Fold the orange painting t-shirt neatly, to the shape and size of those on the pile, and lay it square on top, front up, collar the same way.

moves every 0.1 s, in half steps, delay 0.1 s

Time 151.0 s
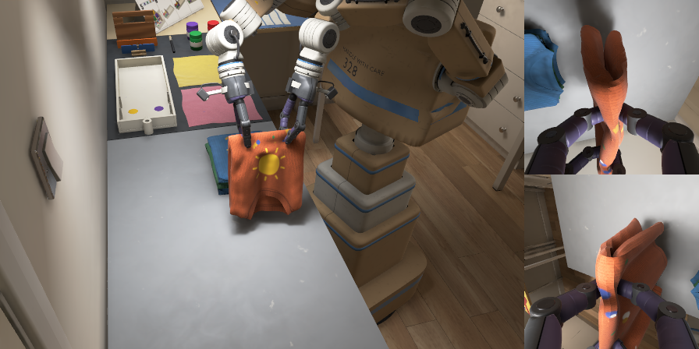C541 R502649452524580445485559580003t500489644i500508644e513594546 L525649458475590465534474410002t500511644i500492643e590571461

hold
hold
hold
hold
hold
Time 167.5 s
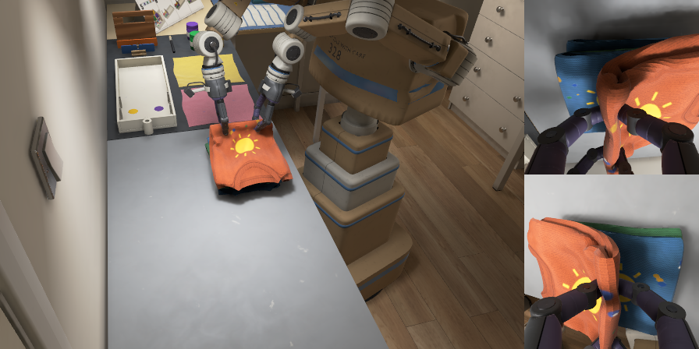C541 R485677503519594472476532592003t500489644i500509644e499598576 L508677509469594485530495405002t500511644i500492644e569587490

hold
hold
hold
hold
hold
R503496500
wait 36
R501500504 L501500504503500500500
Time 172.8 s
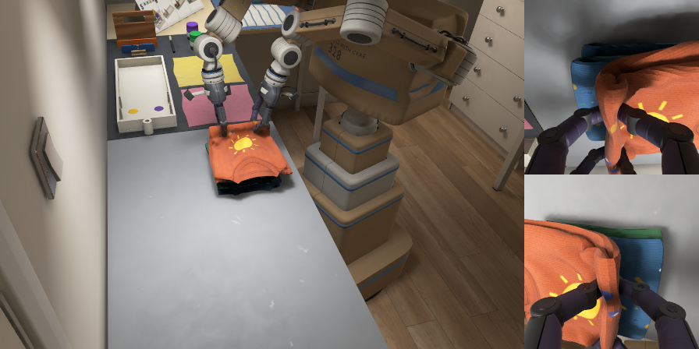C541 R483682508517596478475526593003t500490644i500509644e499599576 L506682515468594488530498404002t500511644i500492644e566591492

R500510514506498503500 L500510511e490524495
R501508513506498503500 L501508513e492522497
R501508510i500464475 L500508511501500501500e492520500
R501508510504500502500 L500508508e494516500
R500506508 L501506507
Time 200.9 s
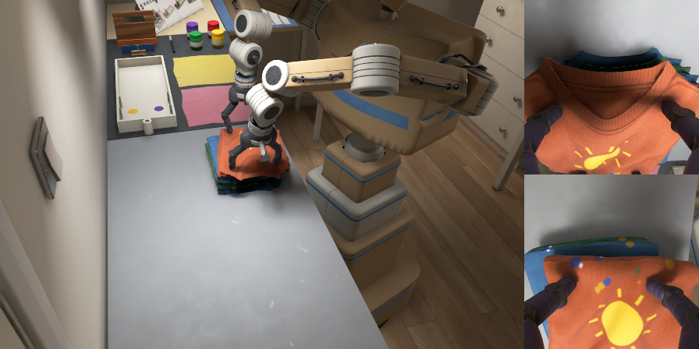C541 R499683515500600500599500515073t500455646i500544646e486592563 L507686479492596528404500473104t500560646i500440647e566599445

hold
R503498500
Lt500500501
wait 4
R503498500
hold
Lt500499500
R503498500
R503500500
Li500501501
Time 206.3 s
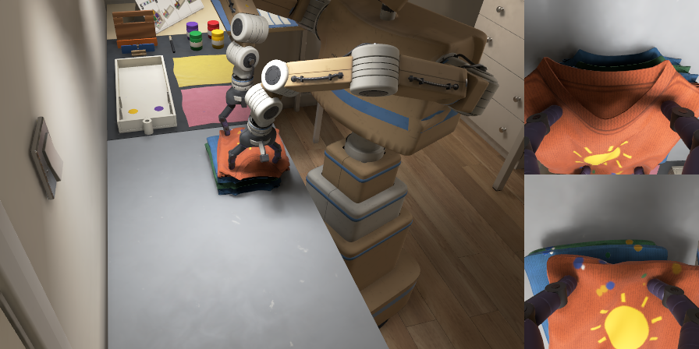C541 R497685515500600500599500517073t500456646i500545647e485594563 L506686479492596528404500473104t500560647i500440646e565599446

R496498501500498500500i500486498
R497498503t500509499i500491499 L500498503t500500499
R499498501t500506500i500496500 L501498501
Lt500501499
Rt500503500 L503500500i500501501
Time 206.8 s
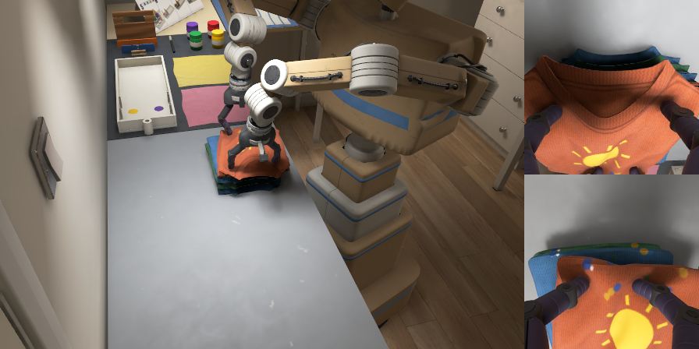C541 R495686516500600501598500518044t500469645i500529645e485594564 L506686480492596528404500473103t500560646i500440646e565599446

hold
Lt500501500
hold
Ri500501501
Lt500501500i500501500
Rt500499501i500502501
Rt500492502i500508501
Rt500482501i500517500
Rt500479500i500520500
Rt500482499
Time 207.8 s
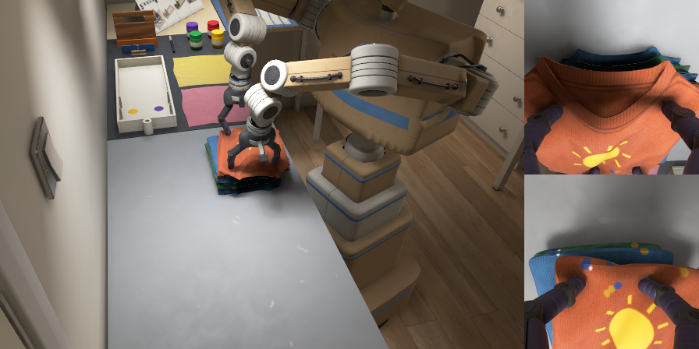C541 R495685516500600501598500518055t500464647i500536647e485594564 L506686479492596528404500473104t500560646i500440647e565599446

Rt500487498i500509499
Rt500491498i500505499
Rt500495499i500504499 Li500501500
hold
R501498501t500500501i500502500
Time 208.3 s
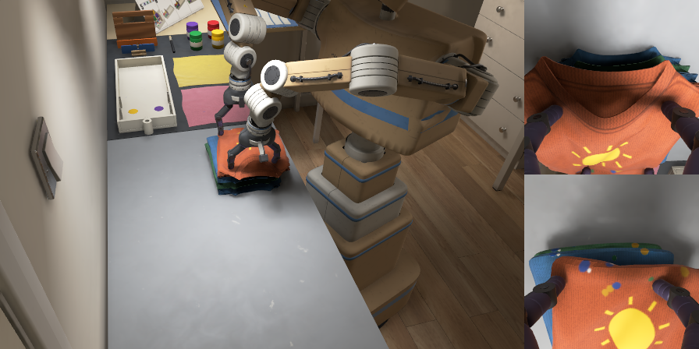C541 R495686516500600501598500518092t500443645i500552646e485594564 L506686479492596528404500473104t500560646i500440647e565599446

Rt500502501
R503500503t500503501
Rt500504501i500495501
R503498503t500510501i500486501 Lt500501501
Rt500516500i500477499
R501498501t500516499i500478498
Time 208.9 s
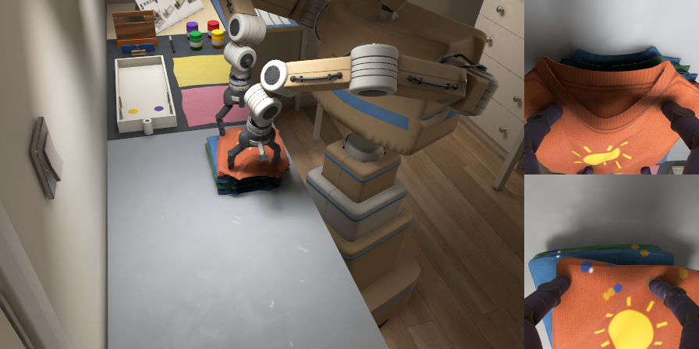C541 R495686516500600501598500518077t500451647i500544647e484594564 L506686479492596528404500473104t500560646i500440647e565599446

Ri500488498
R501500501t500506499
R501498501t500508500i500496500 Lt500502499
R501498501t500506500i500498500
R501498501i500499501
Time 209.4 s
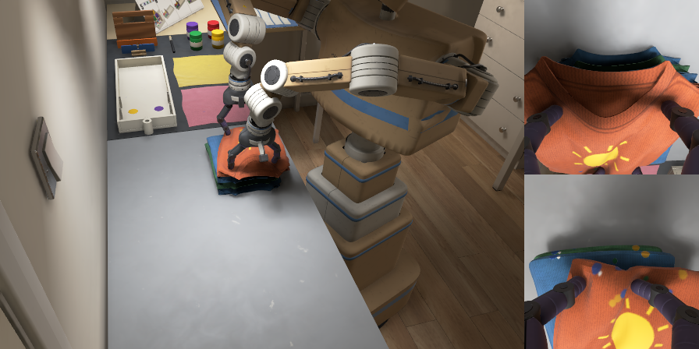C541 R495686516500600501598500518044t500467646i500527645e484594564 L506686479492596528404500473104t500561647i500440647e565599446

Rt500503500i500499501
Rt500502500i500499501
Lt500500499
Rt500502500
hold
hold
Lt500500501
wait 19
Lt500501499
hold
hold
hold
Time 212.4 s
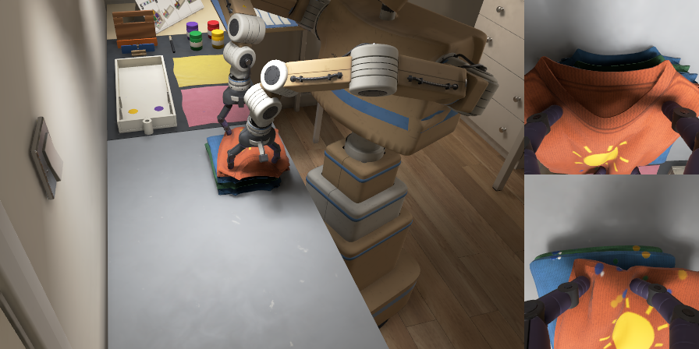C541 R495686516500600501598500518041t500469646i500527647e484594564 L506686479492596528404500474104t500561646i500440647e565599446

hold
hold
Lt500500501
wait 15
R503490503500498500500t500501500i500501500
R501480501497498500500i500502500
R503476500t500499500i500504500
R503476500500500500500
R501478499 Lt500500499i500500501
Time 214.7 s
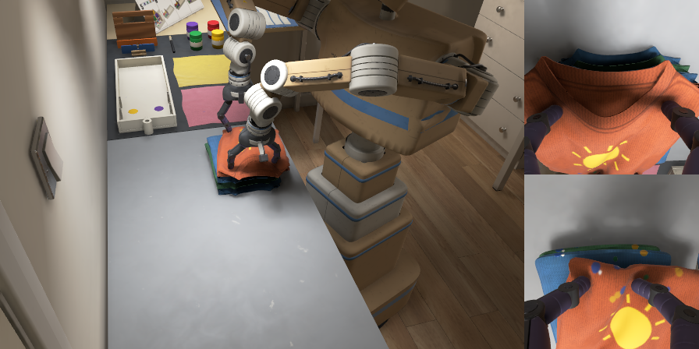C541 R494683517500600499598500519042t500470646i500529647e484593566 L506686480492596528404500473104t500561646i500440647e565599446

R501480499
R501484499 Li500501500
R500488500t500505500i500495500 Li500501500
R500490500
R501492499t500505500i500495500 Lt500500501
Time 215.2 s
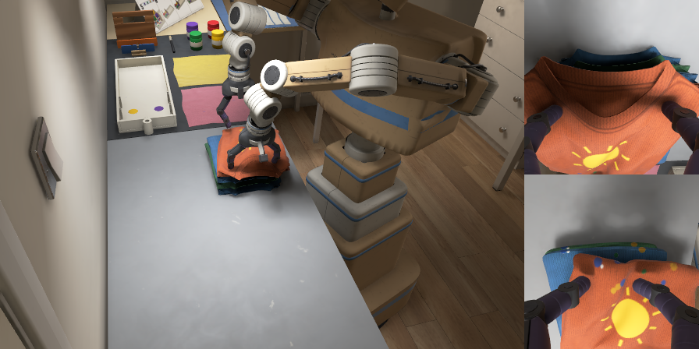C541 R494679517500600500598500519041t500471646i500529647e485591566 L506686479492596528404500474104t500561645i500440647e565599446

R500494497t500505500i500495500 Li500501500
R499494499t500505500i500495500
R499494499t500505500i500495500
R500494500t500505500i500495500
R499496499t500505500i500495500
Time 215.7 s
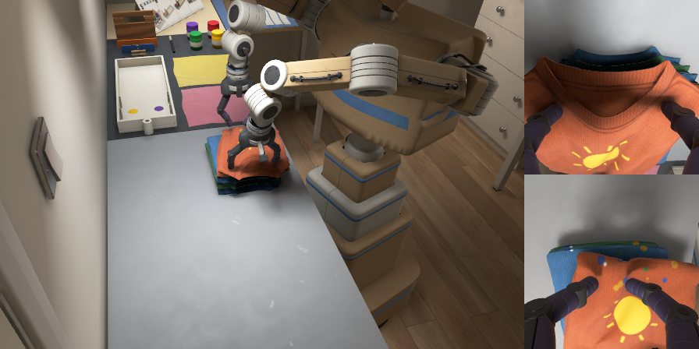C541 R493678516500600500598500519027t500478646i500522647e486590566 L506686479492596528404500474104t500561646i500440647e565599446

R499496499t500505500i500495500
R497496497t500505500i500495500
R496496498t500505500i500495500
R496496498t500505500i500495500
R496496498t500505500i500495500 Li500501500
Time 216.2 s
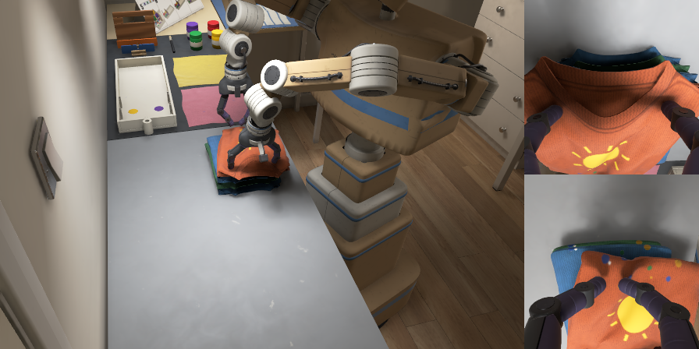C541 R492678515500600500598500519012t500486646i500515647e486590566 L506686479492596528404500473104t500560646i500440647e565599446

R497496497t500505500i500495500
R497496497t500505500i500495500
Rt500505500i500495500
Rt500501500i500497500
Rt500508497i500488495
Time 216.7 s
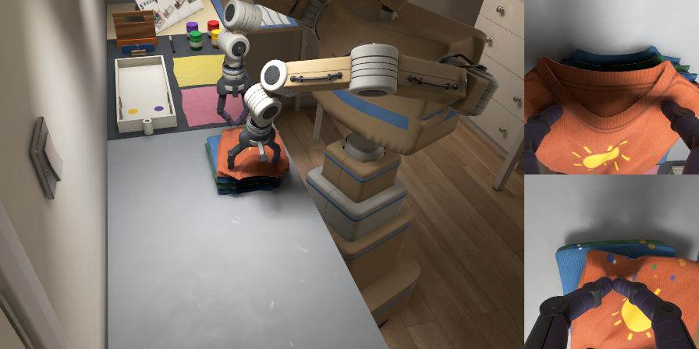C541 R491677515500600500598500519000t500493646i500508647e486590566 L506686479492596528404500473104t500561646i500440646e565599446

Rt500518490i500473484
R503500500t500520489i500472483
R500506500t500512493i500482490
R497514500t500504497i500492496
R496516498t500501499i500497498
R496516498t500501499
R499514499i500497499
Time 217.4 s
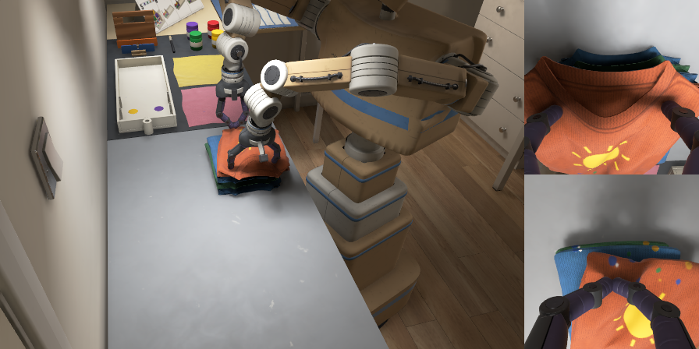C541 R490680515500600500598500519000t500494645i500507646e485592565 L506686479492596528404500473104t500561646i500440646e565599446

R501512499t500512493i500482490 Lt500500499
R503510500t500523486i500467478
R503510500t500528482i500461470
R503508500i500462471
R503506500
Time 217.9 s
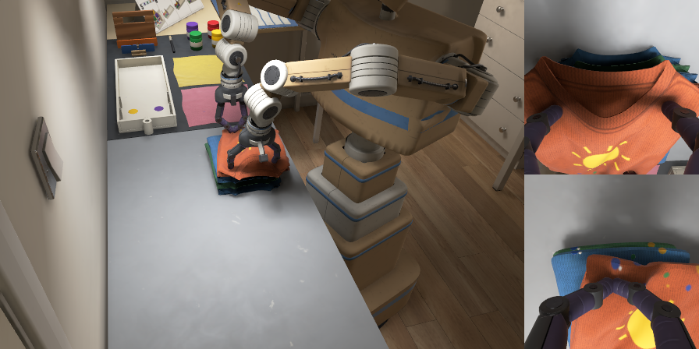C541 R489684515500600500598500519000t500496644i500506645e484594565 L506686479492596528404500473104t500561645i500440646e565599446

R503504500i500461471 Lt500500501
R501504501
hold
R503500500
hold
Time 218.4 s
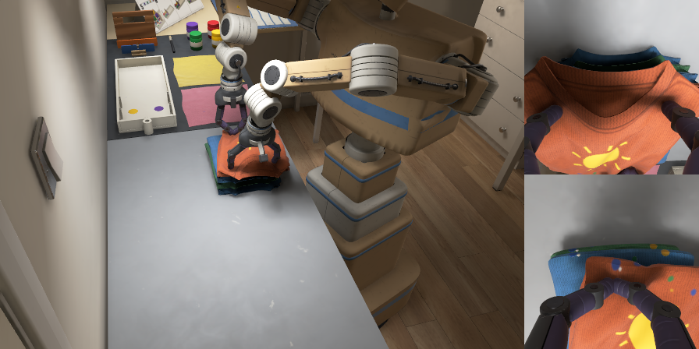C541 R489686515500600500598500519000t500496644i500506645e484595564 L506686480492596528404500474104t500561646i500440646e565599446

R503500500
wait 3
R500498500
R497498500
R497498500
R494498500500498500500
R494498500
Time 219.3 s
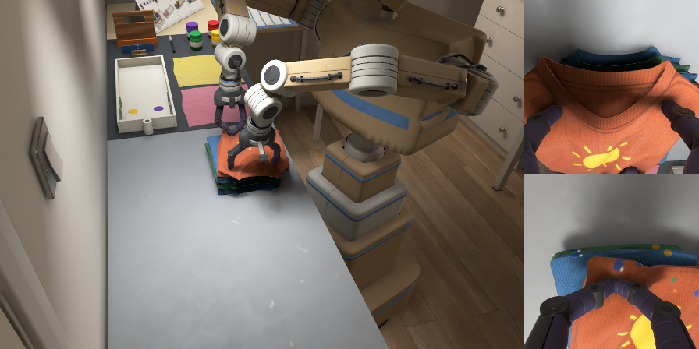C541 R488686515500600500598500519000t500496644i500506645e484595564 L506686479492596528404500473104t500561646i500440646e565599446

R494498500
R494498500
R492498500499498501500
R492498500
R494498500501498501500 Li500501501
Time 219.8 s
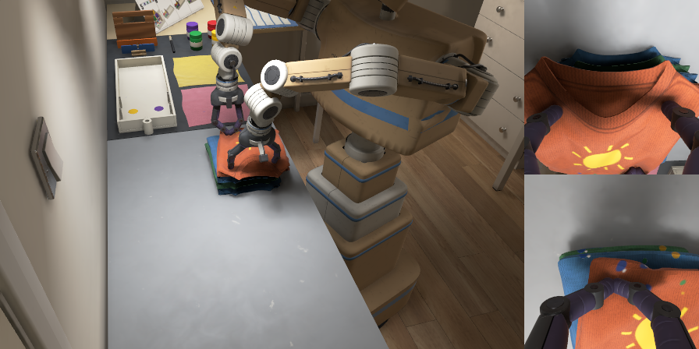C541 R486686514500600499598500521000t500497644i500506645e484596565 L506686479492596528404500473104t500561646i500440646e565599446

R497498500
R497498500
hold
Li500501500
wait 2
R500498500
R499498501 L501498501
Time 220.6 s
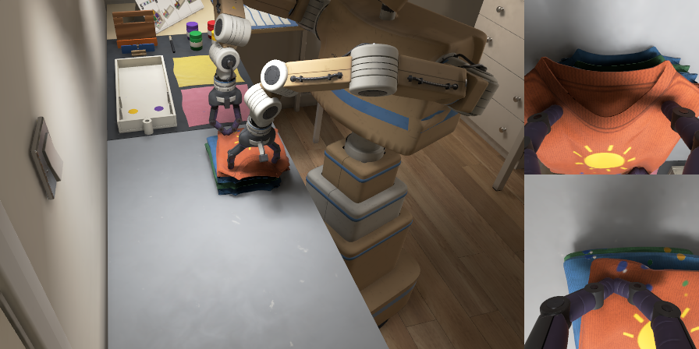C541 R485686514500600500598500521000t500497644i500506645e484596564 L506686479492596528404500473104t500561646i500440647e565599446

R496498501500498500500
R496498501 L501500501
R494498500 L500500503
R494500500 Li500501500
R493500501500498500500 L500498503
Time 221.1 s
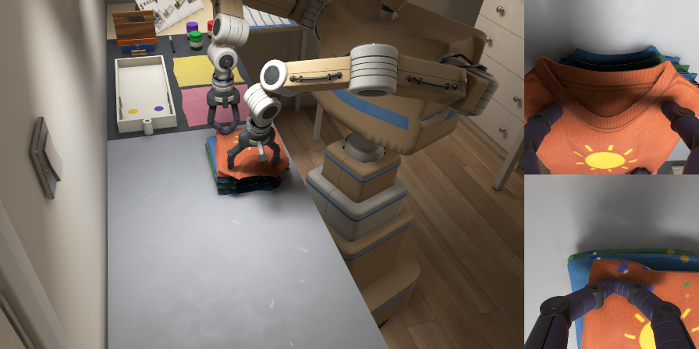C541 R483686514500600500597500522000t500497644i500506645e484596565 L505686480492596528404500473104t500560646i500440647e565599446

R493498501 L500498503
R493498501t500526483 L500500503
R493498501 L500500503
R493500501499498501500 Li500501500
R494500500 L500498500
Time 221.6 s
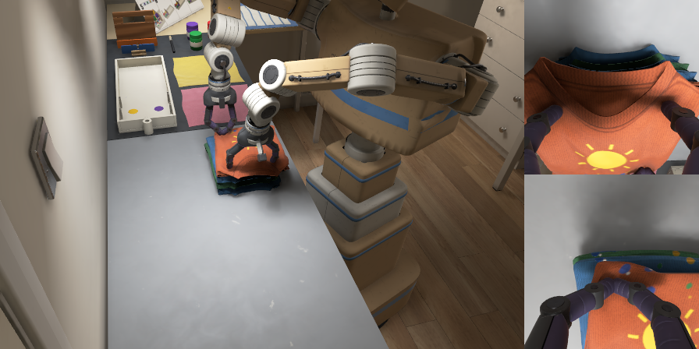C541 R481686514501600500597499523000t500497644i500506645e483596565 L505686480492596528404500473104t500560646i500440647e564600447

R497498500 L499498501
R497498500
hold
Lt500501500
hold
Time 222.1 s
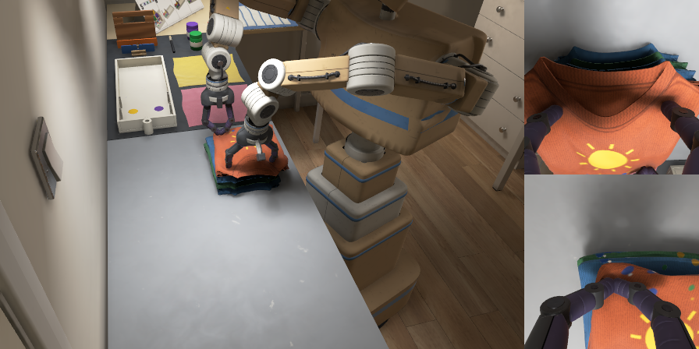C541 R480686514500600500597500524000t500497644i500506645e483596565 L504686480492596528404500473104t500560646i500440647e564600448

Lt500501499
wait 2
R500498500 Lt500501500
R497498500500498500500 L503498500500498500500
R497498500
R496498498
R496498498500498500500 L503500503
R496498498 L503500503500498500500t500501501
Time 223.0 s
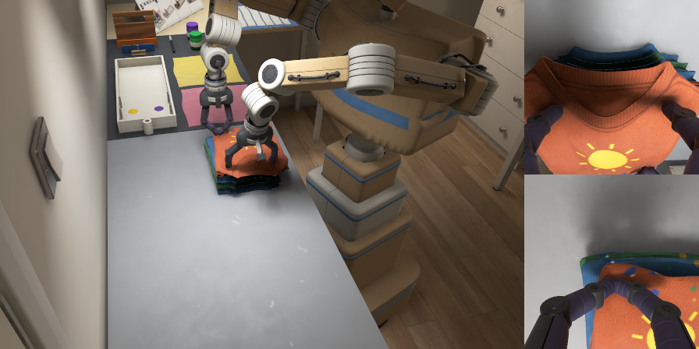C541 R479686514500600500597500525000t500497644i500506645e483596565 L504686480492596528404500473104t500561646i500440647e564600448

R499498499
R497498500501498501500 L503498500500498500500
R496498498 Li500500499
R496498498500498500500 L504498502500498500500
R497498500i500460471
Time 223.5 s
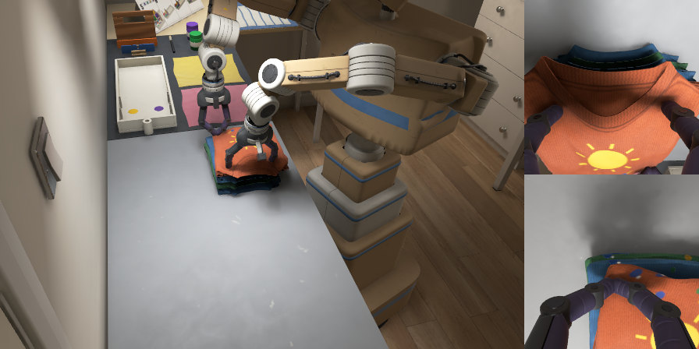C541 R477686514500600500596500527000t500497644i500506645e484596564 L504686481492596528404500471104t500561647i500440646e564600448

L501498501500498500500
R500498500 Lt500500499i500500501
R500498500
Li500500501
hold
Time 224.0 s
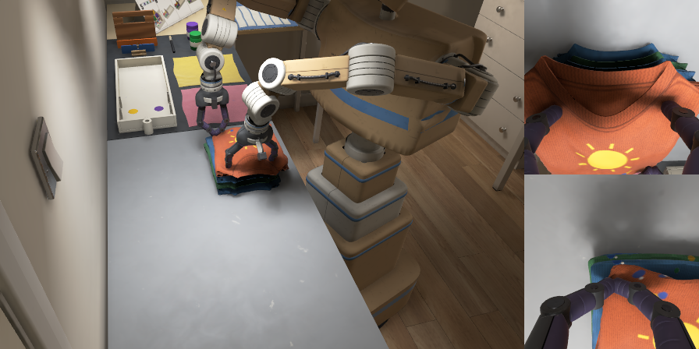C541 R476686514500600500596500527000t500497644i500506646e483596564 L504686481491596527405500470104t500560646i500440646e564600448

hold
R503486500
R506474500500500503500
R506470500500502503500e510478499 Lt500501500
R507472502
R507476502500504500500
